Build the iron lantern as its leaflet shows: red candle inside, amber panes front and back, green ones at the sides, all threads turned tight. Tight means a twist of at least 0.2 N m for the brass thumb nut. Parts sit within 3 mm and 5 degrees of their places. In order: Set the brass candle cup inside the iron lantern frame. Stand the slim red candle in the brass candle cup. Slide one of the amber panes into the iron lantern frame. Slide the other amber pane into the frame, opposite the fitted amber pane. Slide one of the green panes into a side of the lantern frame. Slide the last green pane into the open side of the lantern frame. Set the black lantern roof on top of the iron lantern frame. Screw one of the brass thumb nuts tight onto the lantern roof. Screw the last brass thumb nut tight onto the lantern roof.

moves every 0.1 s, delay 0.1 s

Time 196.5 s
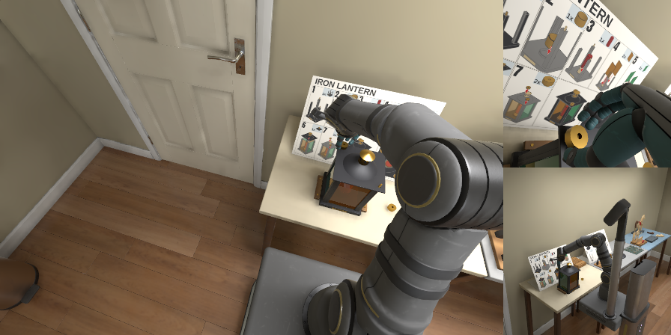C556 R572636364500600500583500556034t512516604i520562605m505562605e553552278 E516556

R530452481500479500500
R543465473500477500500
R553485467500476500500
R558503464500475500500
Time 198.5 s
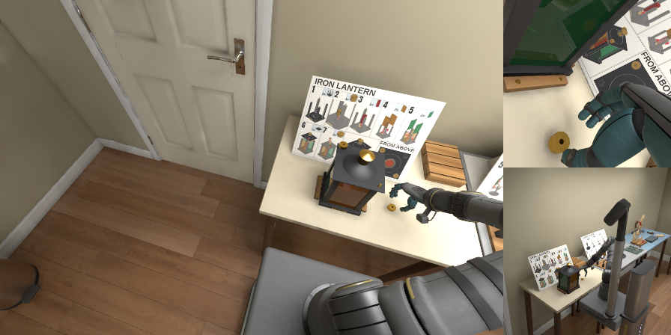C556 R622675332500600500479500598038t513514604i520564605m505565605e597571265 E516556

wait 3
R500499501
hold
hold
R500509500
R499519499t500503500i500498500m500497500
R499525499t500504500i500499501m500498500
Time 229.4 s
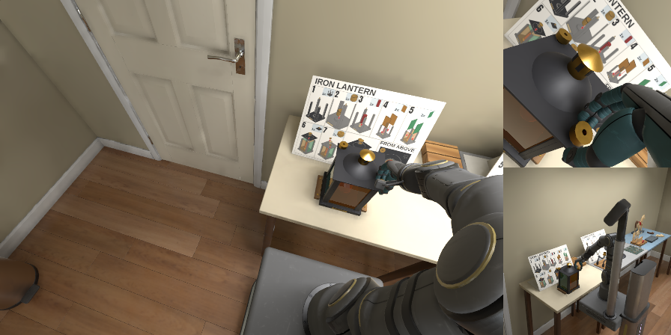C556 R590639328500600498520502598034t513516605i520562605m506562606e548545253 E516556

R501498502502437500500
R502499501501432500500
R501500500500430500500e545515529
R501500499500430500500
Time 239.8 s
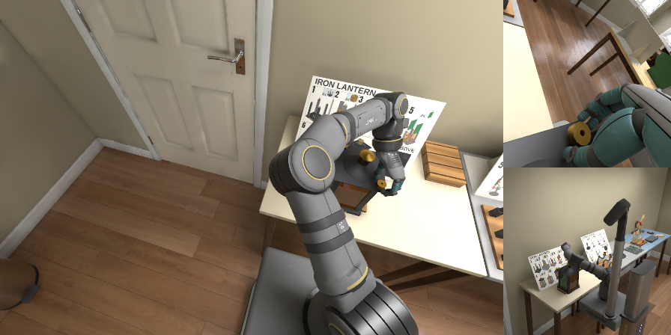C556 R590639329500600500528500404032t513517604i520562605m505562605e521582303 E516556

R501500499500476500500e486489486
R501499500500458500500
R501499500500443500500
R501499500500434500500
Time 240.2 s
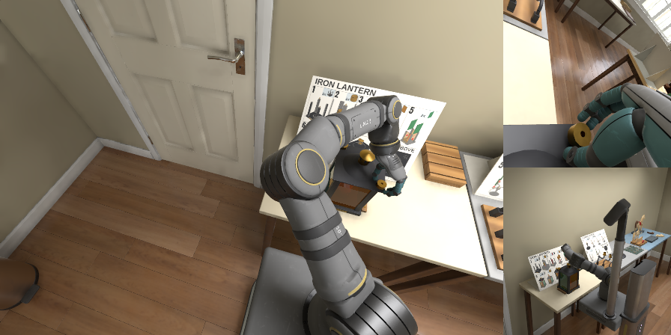C556 R591639329500600500555500417033t513517604i520562605m505562605e518579299 E516556

R500499499500431500500
R500500499500430499500
R500500500500430499500
R501500500500429499500
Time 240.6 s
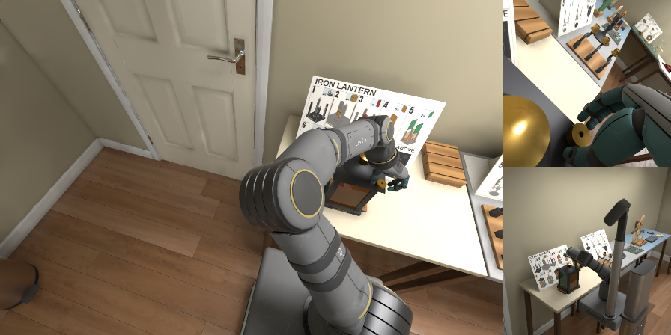C556 R591639329499600500595501469033t513517604i520562605m505562605e510568283 E516556

R501500501500432499500
R501501501500439499500
R500501501500446500500
R500502501500453500500
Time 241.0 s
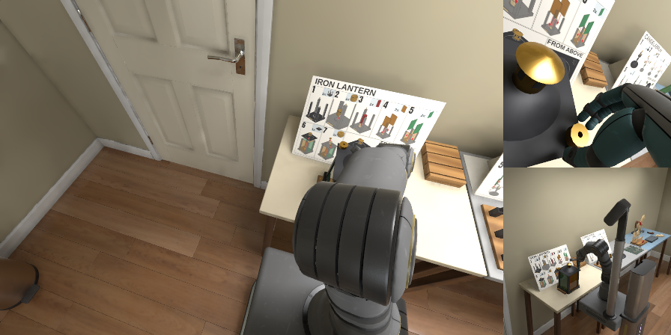C556 R591638329500600500586500551033t513517604i520562605m505562605e523551265 E516556

R500503500500460500500
R501504499499465500500
R501504499499468500500
R502503499499468500500
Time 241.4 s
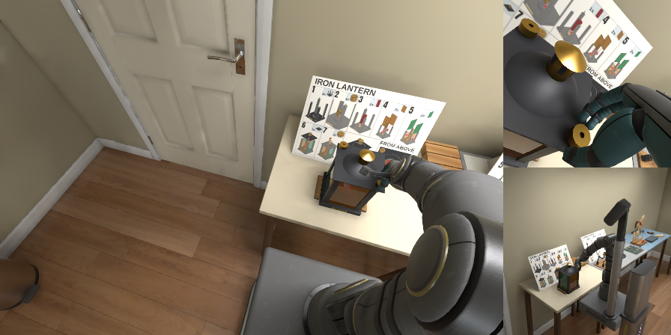C556 R590639329499600500555500583033t513517604i520562605m505562605e542545254 E516556

R502501500500462499500
R502499501501455499500
R502498502502447499500
R502498502502440500500
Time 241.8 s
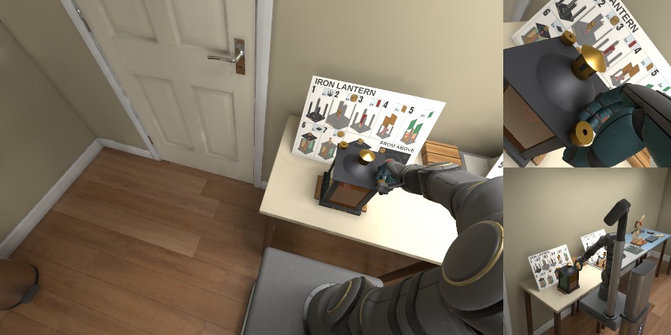C556 R590639328500600498515502599033t513517604i520562605m505562605e550545254 E516556

R501499501501434500500e538509527
R501499500501431500500
R501499500501430500500
R501499500500430501500
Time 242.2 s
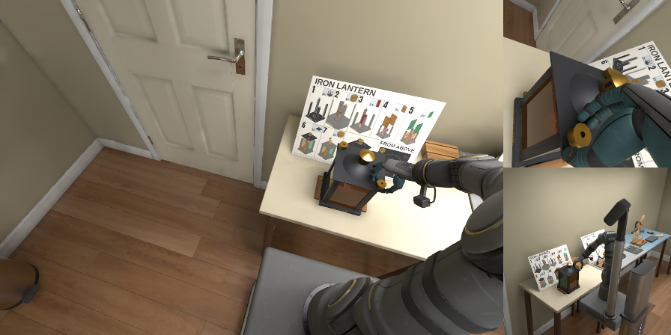C556 R590639329501600500445501584033t513517604i520562605m505562605e560547262 E516556

R501500500500430501500t500505500i500496500m500496500
R500501499499430500500t500506500i500495500m500495500
R500500499500447500500i500495500
R500500500500487500500t500504500i500495500m500495500
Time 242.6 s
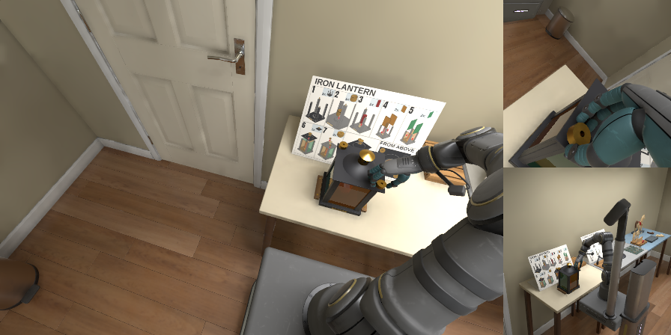C556 R590639329501600500402500520025t513521605i520558605m505558605e572554272 E516556

R500500500500528500500t500506498i500498499m500498499
R500499500500556500500t501516495i499494498m500494497
R500499500500568501500t503524491i498490497m500491496
R500499500500571501500t504525491i498489497m500490496
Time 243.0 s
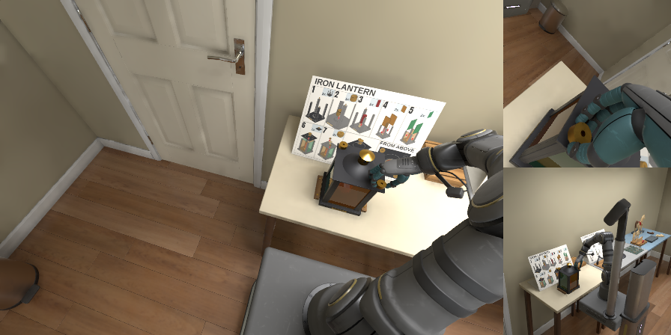C556 R590639329501600500410501543019t512524604i520555605m505555604e571554271 E516556

R500499500500572501500
R500499500500572500500t503523491i499490497m500492497
R500499500500570500500t503520492i499492497m500493497
R500499500500564500500t503518494i499493498m500494498
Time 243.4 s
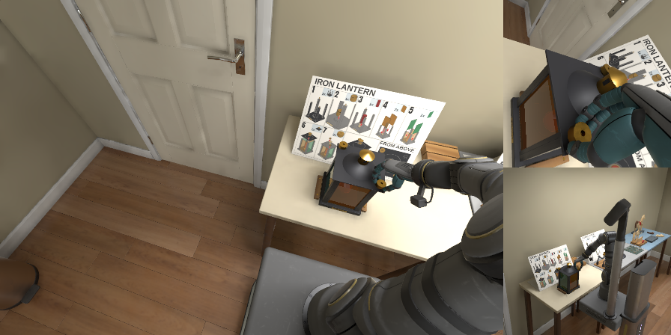C556 R590639329500600499468501595018t512524604i520555605m505554604e560547261 E516556

R500499500500559500500t503516495i499494498m500495498
R500499500500552500500t503515495
R500499500501544499500t503514496e475499494
R500498501502538499500t503512496
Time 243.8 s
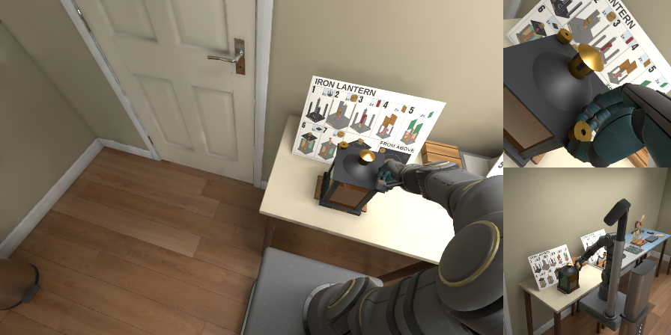C556 R590639328499600498532502595018t512525604i521556605m505556604e549545254 E516556

R501498502502535499500t503514496i498492498m499493498
R500498502501538500500t503513496i498493498e458507519
R501498502501545500500t503511497i498494498m500495498
R501499501500552500500t503513496i499493498m500494498
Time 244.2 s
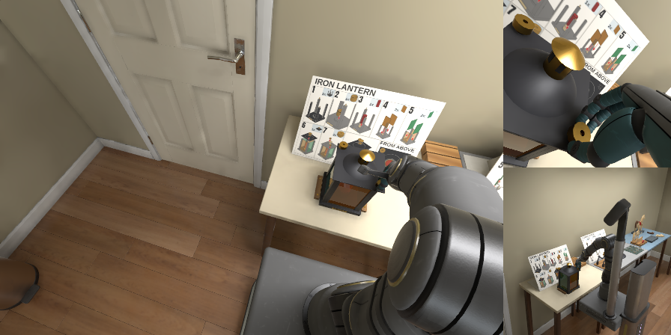C556 R590639329500600500567500574019t512524604i520556605m505555605e539545256 E516556

R501500501500559500500t504516495m500494497
R501502501500565500500t505517494i499493498e438547555
R501502501500570500500m500495498
R501501501500572500500t507517495
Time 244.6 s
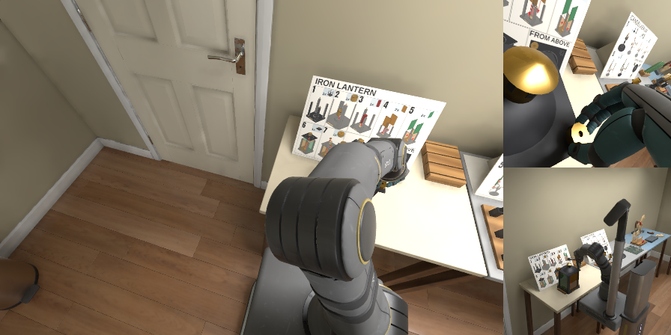C556 R591638329500600500598500518018t510524604i520554604m505554604e518555270 E516556

R501501500500572501500t507518494
R500501501500572501500
R500501502500572501500t510517494m500497499
R501501503500570500500t510513497i499495499m500499500
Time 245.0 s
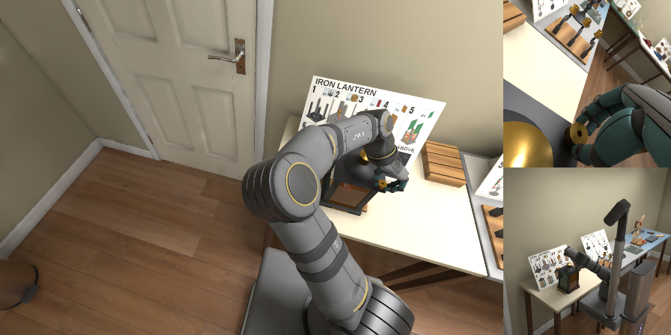C556 R591639328500600500581500441015t506525603i520554604m505552603e511571288 E516556

R502500503500557500500t505504500i500498500
R502500503501540500500t503497501i500501500m500501500
R502499503501522501500t505495501i500502500m500502500
Rt505496501i500503500m500503500
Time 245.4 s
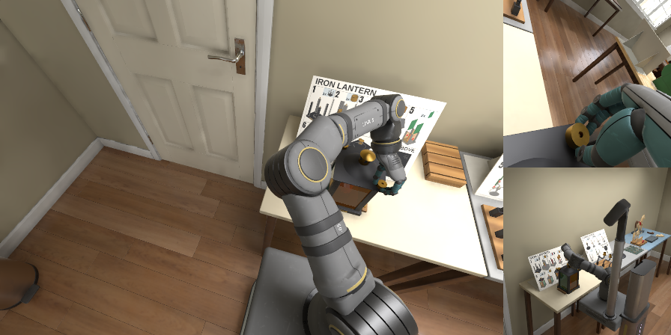C556 R591639328501600499533499406017t503524603i520554604m505552603e520581301 E516556

Rt504498500i500503500m500503500
R500499502t503496500i500505500m500506500
Rt505495501m500506501
R500499501500500500500i500503501
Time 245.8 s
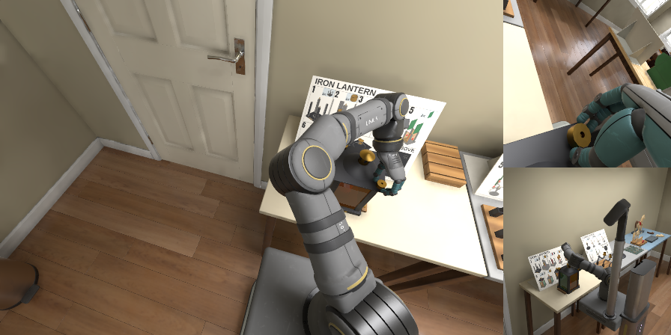C556 R591639329500600500528500404027t508519603i520559604m505558603e521582303 E516556

Rt504498501i500502501m500503501
Rm500502501
R501499500500497500500i500501500
R501499500500489500500
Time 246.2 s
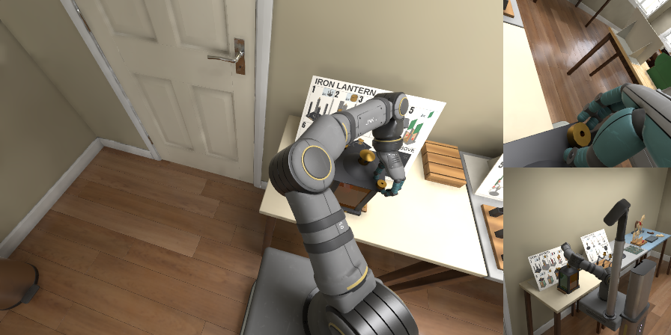C556 R590639329500600500528500404033t512516604i520561605m505561605e521582303 E516556

R501499500501476500500e485488485
R500500500501458500500
R500500500500443500500
R500500500500434500500
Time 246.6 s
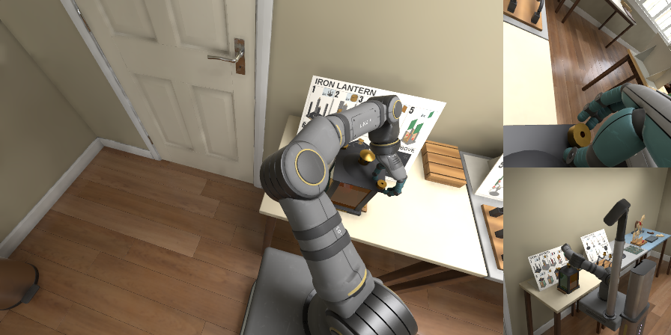C556 R591639329500600501555501417033t512516605i520562605m505562605e517579299 E516556

R500499500499430500500
R500499500500429500500
R501500500500429499500
R501500500500430499500
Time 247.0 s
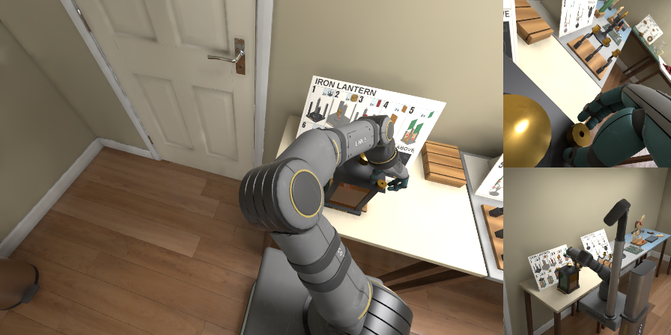C556 R591638329499600500595501470033t512516605i520562605m505562605e510568283 E516556

R501500500500433499500
R500501501500440499500
R500501501501446500500
R500502501500453500500
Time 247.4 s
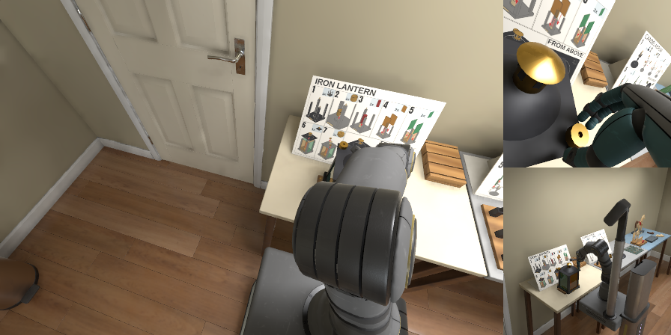C556 R590638329500600500586500551033t512516605i520562605m505562605e523551265 E516556

R501503500500459500500
R501504499499464500500
R501504499499467500500
R501503499499467500500
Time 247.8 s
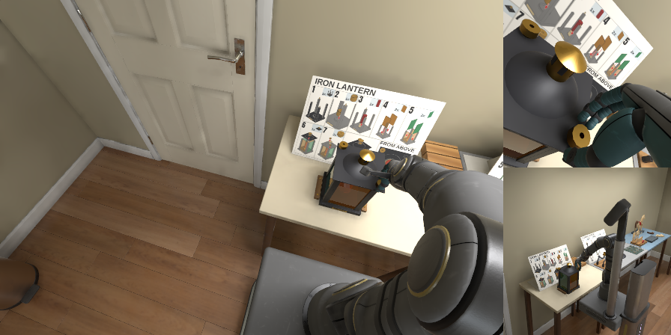C556 R590638329499600500554500584033t512516605i520562605m505562605e542545254 E516556

R502501500500461499500
R502499501501454499500
R502498502502446499500t500506500i500495500m500495500
R502498502502438500500
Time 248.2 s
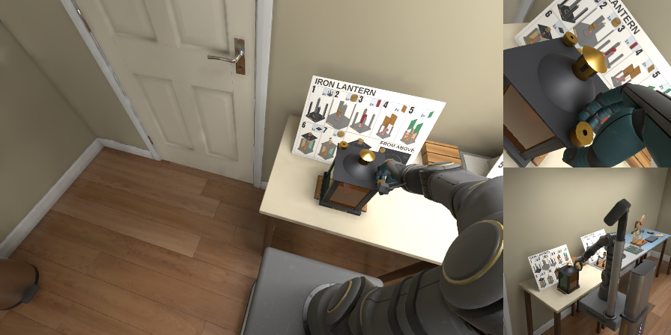C556 R590639328499600498520502598033t512516605i520562605m505562605e550545254 E516556

R502498501501452500500i500495500m500495500
R501499501501490500500
R500500500500527500500t501508498i500497499m500497499
R499500500500549500500t502518495i499493498m500493497
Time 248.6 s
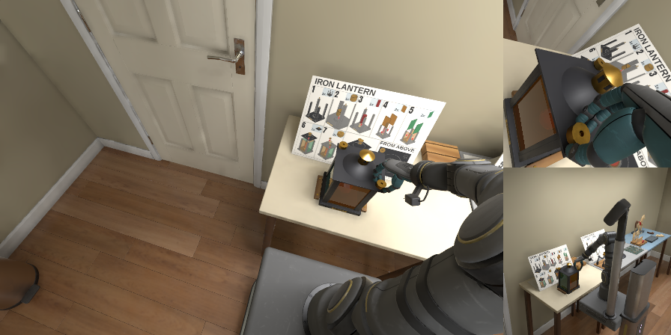C556 R590639329500600500474500596023t512521605i520556605m505556605e557546260 E516556

R500500499500555500500t503527489i498488496m500489495
R500499500500550500500t504525491
R501499501501542499500i498488496m499488495e478499493
R502499501501536499500t509521492
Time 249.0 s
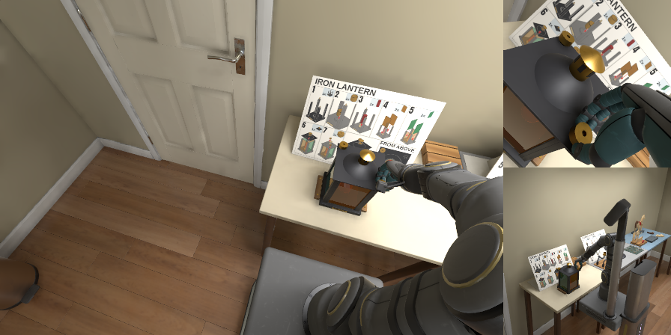C556 R590639329499600499524502597017t508526603i520555605m506556605e550545253 E516556

R502498501501534499500t511518494i499491498m499489496
R500498501501536500500t511515495i499493498m500492497
R500498501501538500500t512513496i498494498m500495498e457507522
R500499501500540500500t512510498i498496499m500497499
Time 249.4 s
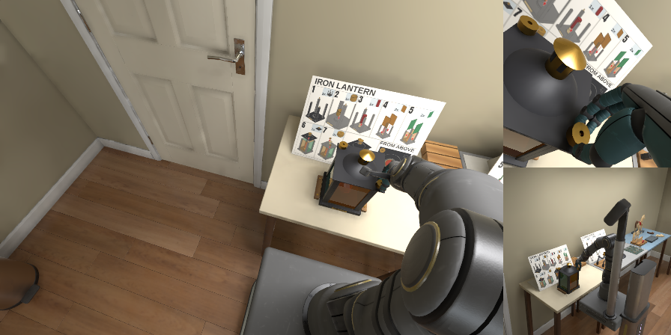C556 R590639329500600500559500581016t506526603i521554605m505554604e541545255 E516556

R500499501500547500500t512508498i498496499
R499500502500554500500t510507499i499496499m500498499
R499502502500551500500t501504499i500498499m500499500
R499503502499540500500t497501499i501500500m500501500
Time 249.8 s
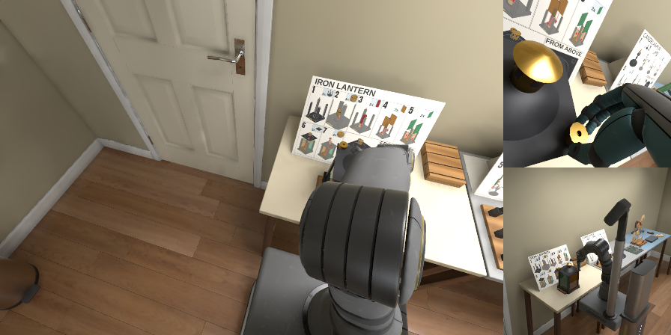C556 R591638329500600501593500536019t510523604i520555605m505554604e524551265 E516556

R500502501499525500500t496501499i500501500m500501500
Rt498500500i500502500m500501500
Rt500498500i500503500m500502500
R500500500t500496500i500504500m500504500
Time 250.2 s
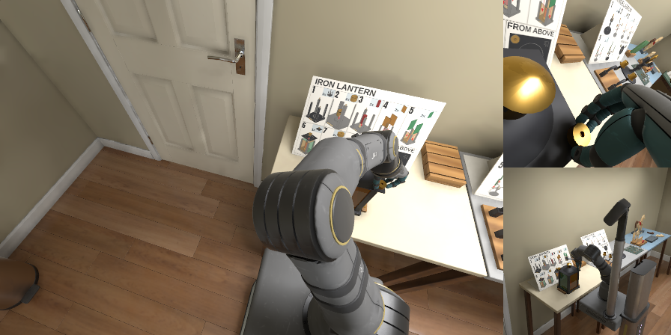C556 R591639329500600500600500508022t506523604i520557605m505557605e515559274 E516556

Rt503494500i500504500m500506500
Rt504495500m500504500
Rt505497501
R501500500501495501500
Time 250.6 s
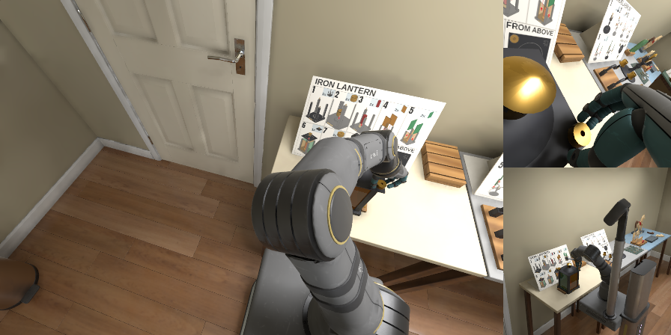C556 R590639329500600500600500507032t509517604i520561605m505562605e514559274 E516556

R502500500501488501500i500501501m500500501
R502499500501474501500t501500500i500501500
R502499501500460500500t501500500
R501499500500453500500
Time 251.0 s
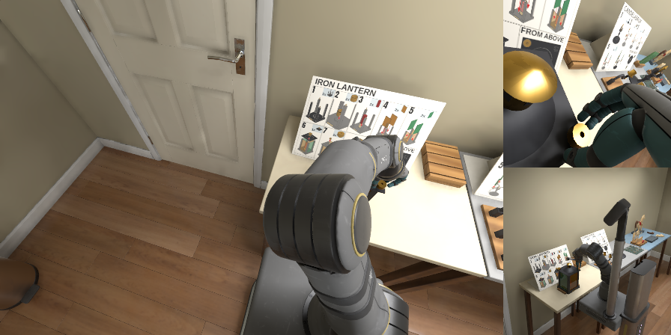C556 R591639329499600500597500524033t512516604i520562605m506562606e517556271 E516556

R501500500500454500500
R500501500500458500500
R500503500500462500500
R500503499499465500500
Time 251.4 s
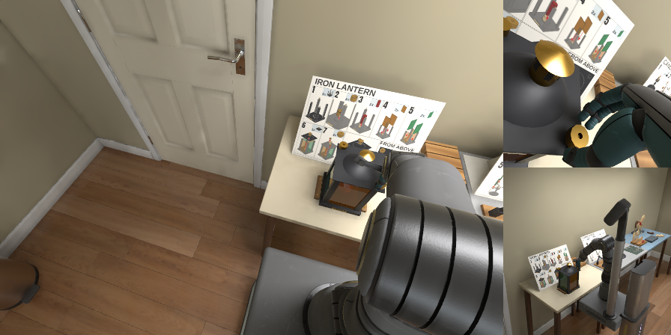C556 R590638329499600500573500569033t512516605i520562605m506562606e534547259 E516556

R501504498499467500500
R501503499499468500500
R502502500500464500500
R502500501500459499500
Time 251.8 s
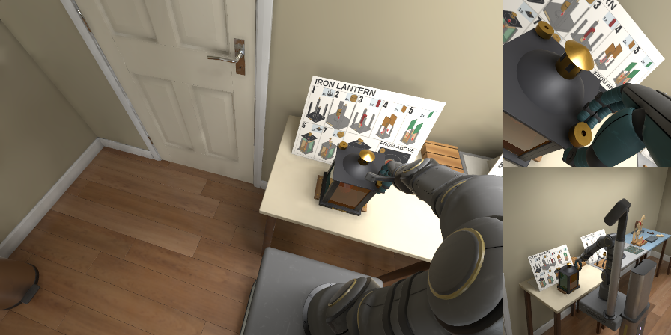C556 R590639329499600499543502590033t512516605i520562605m506562606e546545253 E516556

R502498502502456499500t500505500i500496501m500495500
R501498502502461499500i500491501m500494500
R501498501502470500500t500505500i500495500m500494500
R501499500501482500500t500505500i500494500m500494500
